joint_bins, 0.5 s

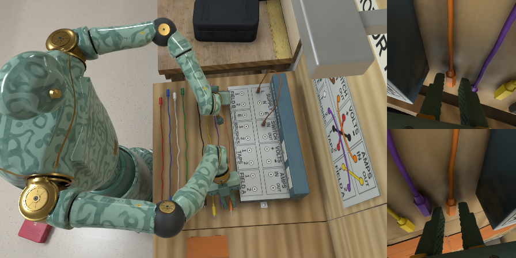R joints 98 15 -124 80 102 -107 12, 564 -229 19, 20 -62 -76, 98 13 15, 20. L joints 96 15 -121 79 100 -109 12, 566 223 19, 22 62 -75, -98 14 -16, 20. Torso joints 282. Base. Camera 513 -391 1109, -5 39 -92, 100 -6 -8

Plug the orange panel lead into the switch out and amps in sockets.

125 125 132 116 137 126 113 46 126 125 129 118 134 126 123 46 128 128 128 128
